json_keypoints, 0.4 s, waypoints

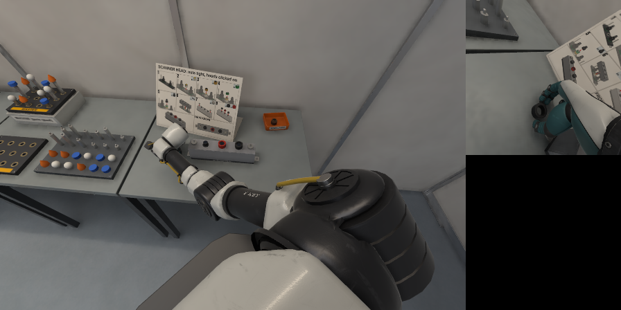R 637 -226 840, 0 -1 -100, 96 -29 0, 43, tips 15 18 124, 24 76 126, 6 76 126, -9 40 66, -21 39 60. Base. Head -41 53. Camera 49 -52 1539, 45 -40 -80, -66 -75 0
{"arm": {"points": [637.6, -224.8, 959.9, 606.8, -216.4, 840.0, 667.3, -234.6, 839.8], "thumb": [15.1, 17.9, 124.4], "index": [23.6, 76.2, 125.7], "middle": [5.9, 76.0, 125.6], "ring": [-9.5, 40.4, 66.0], "little": [-21.0, 39.4, 59.8]}, "base": [0.0, 0.0, 0.000], "head": [-0.719, 0.921]}

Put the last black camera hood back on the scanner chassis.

{"arm": {"points": [637.8, -224.9, 954.9, 610.6, -217.6, 835.0, 664.1, -233.8, 834.9], "thumb": [15.1, 22.9, 124.4], "index": [23.6, 70.1, 125.7], "middle": [5.9, 71.0, 125.6], "little": [-21.3, 39.5, 59.3]}, "base": [-0.1, 0.1, 0.000]}
